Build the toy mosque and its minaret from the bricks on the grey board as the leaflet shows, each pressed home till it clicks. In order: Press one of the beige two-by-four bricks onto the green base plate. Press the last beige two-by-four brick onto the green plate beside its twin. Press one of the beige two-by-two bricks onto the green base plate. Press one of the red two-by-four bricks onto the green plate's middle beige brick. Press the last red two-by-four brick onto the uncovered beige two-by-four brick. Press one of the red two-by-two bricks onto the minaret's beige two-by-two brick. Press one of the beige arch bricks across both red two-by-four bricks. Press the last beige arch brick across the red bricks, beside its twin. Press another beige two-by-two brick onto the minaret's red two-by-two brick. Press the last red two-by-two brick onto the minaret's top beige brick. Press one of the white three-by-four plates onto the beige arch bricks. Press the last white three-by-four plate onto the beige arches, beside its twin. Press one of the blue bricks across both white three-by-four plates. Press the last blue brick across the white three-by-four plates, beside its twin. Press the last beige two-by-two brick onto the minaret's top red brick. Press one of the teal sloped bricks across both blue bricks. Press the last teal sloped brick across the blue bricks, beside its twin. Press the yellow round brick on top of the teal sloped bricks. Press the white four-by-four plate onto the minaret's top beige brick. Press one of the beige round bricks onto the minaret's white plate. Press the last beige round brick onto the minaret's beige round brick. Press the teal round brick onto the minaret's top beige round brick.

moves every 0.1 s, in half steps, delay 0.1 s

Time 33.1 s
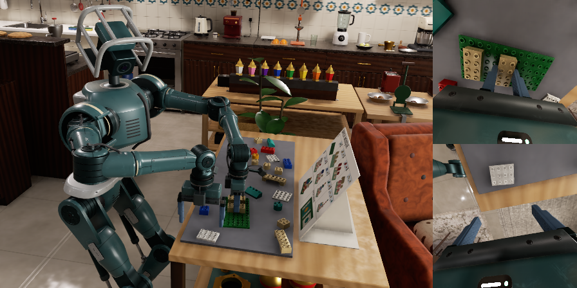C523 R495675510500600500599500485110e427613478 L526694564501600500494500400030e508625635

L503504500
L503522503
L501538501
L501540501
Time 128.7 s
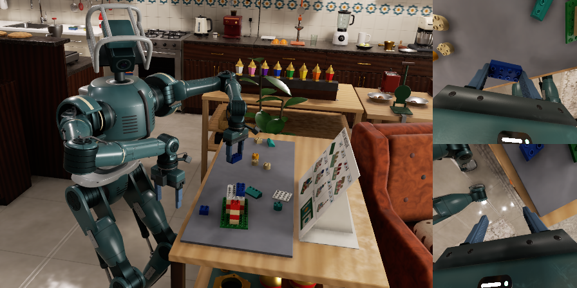C523 R466684551500600500585500447075e415616497 L526676628499600501437500422062e518614702

L487486390500466500500e532482391
L487486387500464500500e524482389
L488488389499464499500e514484390
L488490389499466499500
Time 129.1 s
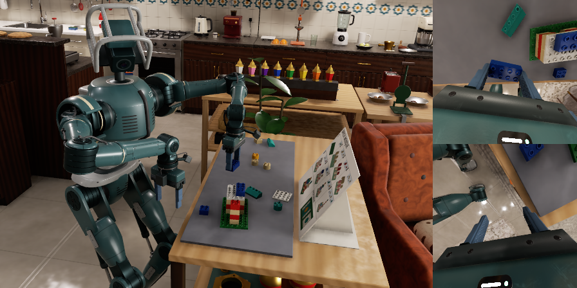C523 R466684551500600500585500447075e415616497 L523673604500600501459500409062e526611678

L488490389500466500500
L487494390499468501500
L489500400499470499500
L492518435499480499500
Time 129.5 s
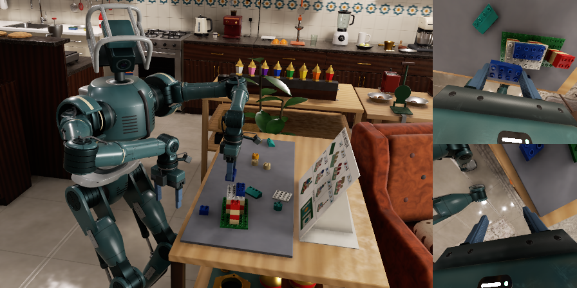C523 R466684551500600500585500447075e415616497 L521671580499600501483500401062e525609654

L496534472
L501528496
hold
L501500501500500500500
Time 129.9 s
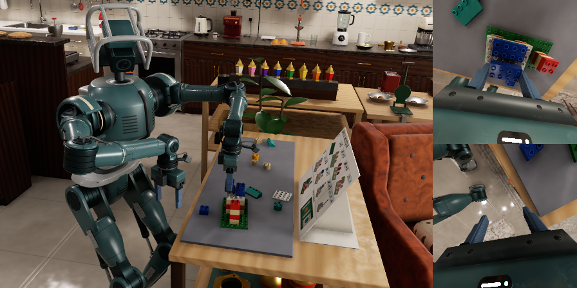C523 R466684551500600500585500447075e415616497 L519675571500600500492500400062e524612646

hold
hold
L504504498
L508510497
L507516498
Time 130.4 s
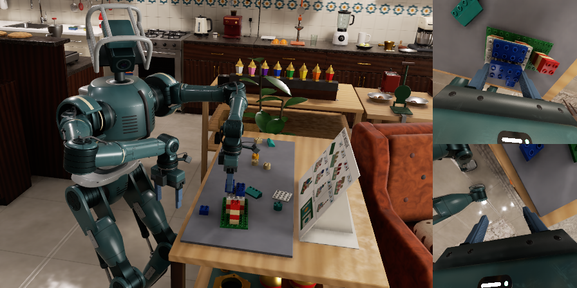C523 R466684551500600500585500447075e415616497 L520676571500600500492500400062e524612646

L506516500
L504510504
L506506505
L504504501
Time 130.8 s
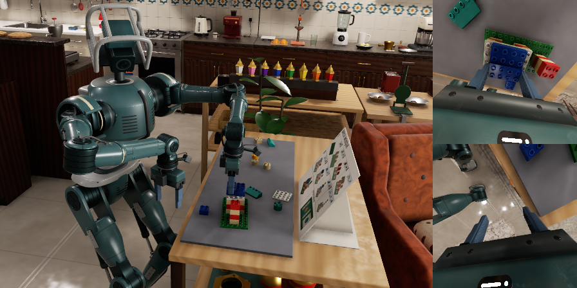C523 R465684551500600500585500447075e415616497 L521678570500600499492499400062e524614646

L503502497
L500502497
L497506500
L497526500
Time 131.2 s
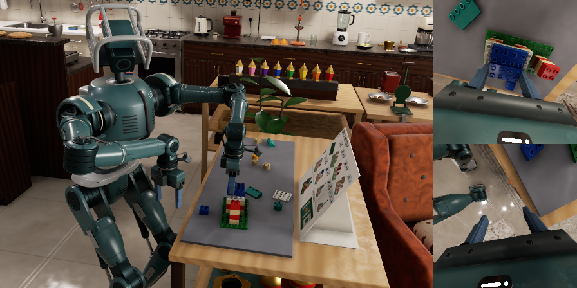C523 R466684551500600500585500447075e415616497 L522678570500600500492500400062e524614645

L497544500
L499544501
L499542501
hold
